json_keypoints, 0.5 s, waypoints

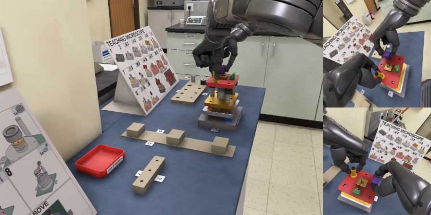R 443 -42 175, 0 32 -95, 100 -2 0, 18, tips 16 30 124, 24 62 125, 6 62 125, -10 43 56, -22 42 51. L 448 40 178, -15 -12 -98, -70 71 2, 4, tips 11 -32 124, 17 -56 125, 7 -45 63, -10 -43 56, -22 -42 51. Base. Camera 265 906 439, 36 -84 -40, -92 -38 -2
{"right": {"points": [442.1, -80.9, 289.1, 423.7, -42.1, 175.5, 461.4, -42.8, 175.4], "thumb": [16.0, 29.5, 124.2], "index": [23.5, 62.4, 125.5], "middle": [5.9, 62.0, 125.4], "ring": [-9.8, 43.0, 56.0], "little": [-21.8, 42.3, 51.0]}, "left": {"points": [465.4, 55.0, 295.7, 439.4, 49.0, 178.0, 456.4, 31.8, 177.6], "thumb": [11.2, -31.7, 124.1], "index": [16.5, -56.5, 125.5], "middle": [6.7, -45.3, 62.9], "ring": [-9.8, -42.8, 55.9], "little": [-21.8, -41.8, 50.6]}, "base": [0.0, 0.0, 0.000]}

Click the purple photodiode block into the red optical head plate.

{"right": {"points": [441.3, -81.7, 291.8, 430.7, -43.0, 178.1, 453.7, -43.4, 178.1], "thumb": [17.0, 37.5, 122.2], "index": [23.5, 58.4, 124.3], "middle": [5.9, 58.0, 124.4], "ring": [-9.9, 43.1, 56.2], "little": [-21.8, 41.3, 51.0]}, "left": {"points": [464.6, 55.6, 297.7, 440.2, 48.2, 180.0, 454.2, 34.0, 179.7], "thumb": [13.3, -40.3, 122.5], "index": [17.3, -48.0, 122.6], "middle": [6.7, -44.4, 63.9], "ring": [-9.9, -42.9, 55.8], "little": [-21.8, -41.8, 51.6]}, "base": [0.0, -0.1, 0.000]}
